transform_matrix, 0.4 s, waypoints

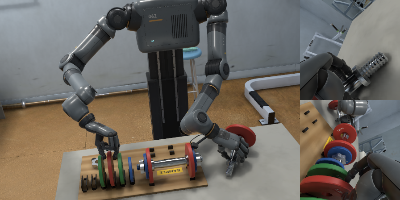R 593 -314 978, 41 0 -91, 26 96 12, 10, tips 17 28 124, 25 65 125, 6 44 75, -13 40 67. L 567 167 868, -19 31 -93, -56 -81 -15, 42, tips 17 -17 123, 26 -76 124, 6 -76 125, -15 -76 121. Base. Camera 1742 -212 1775, -89 5 -46, 11 99 -9
right matrix: -0.873 0.259 0.414 0.593 0.283 0.959 -0.002 -0.314 -0.397 0.115 -0.910 0.978; gripper: 0.010; thumb: 0.017 0.028 0.124; index: 0.025 0.065 0.125; middle: 0.006 0.044 0.075; ring: -0.013 0.040 0.067
left matrix: 0.805 -0.561 -0.192 0.567 -0.493 -0.813 0.309 0.167 -0.330 -0.154 -0.931 0.868; gripper: 0.042; thumb: 0.017 -0.017 0.123; index: 0.026 -0.076 0.124; middle: 0.006 -0.076 0.125; ring: -0.015 -0.076 0.121
base: 0.000 0.000 0.000

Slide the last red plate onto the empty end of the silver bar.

right matrix: -0.874 0.259 0.412 0.596 0.283 0.959 -0.002 -0.313 -0.396 0.115 -0.911 0.975; gripper: 0.000; thumb: 0.017 0.035 0.124; index: 0.024 0.055 0.125; middle: 0.006 0.044 0.076
left matrix: 0.803 -0.545 -0.240 0.566 -0.480 -0.831 0.281 0.165 -0.353 -0.110 -0.929 0.866; gripper: 0.028; thumb: 0.017 -0.024 0.123; index: 0.026 -0.068 0.124; middle: 0.006 -0.067 0.124; ring: -0.015 -0.067 0.121
